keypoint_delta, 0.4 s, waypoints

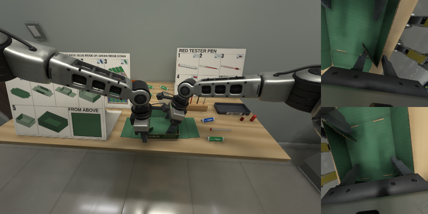R 34 396 344, -31 95 0, -1 0 100, 91. L -64 383 276, 0 100 0, 0 0 -100, 44. Base. Head 0 40. Camera 412, 0 64 77, 100 0 0

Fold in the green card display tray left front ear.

R500513501502501493502502502 L500501502501499533501500465 B500500500
